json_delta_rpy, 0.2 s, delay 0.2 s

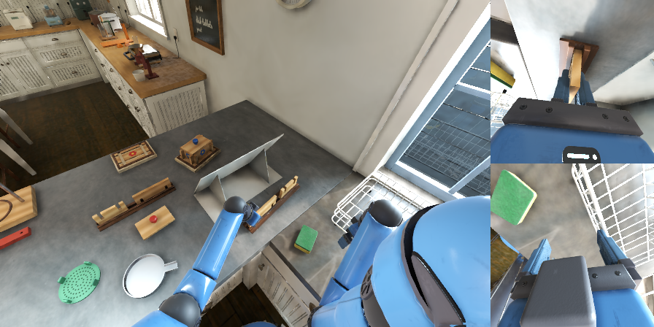R 279 -488 122, 10 -11 -99, 3 -99 11, 92. L 508 -202 41, 20 -42 -88, 90 44 -1, 16. Base. Head -19 46. Camera 109 -21 827, 66 -22 -72, -32 -95 0

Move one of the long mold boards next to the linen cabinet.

{"right": {"position": {"x": 24.9, "y": -2.1, "z": 11.7}, "rotation": {"roll": -0.2, "pitch": -2.3, "yaw": -6.1}, "grip": 1.00}, "left": {"position": {"x": -2.1, "y": 7.4, "z": 35.4}, "rotation": {"roll": 0.0, "pitch": 0.0, "yaw": 0.5}, "grip": 0.00}, "base": {"forward": -0.6, "left": 0.0, "turn_left": -0.1}}
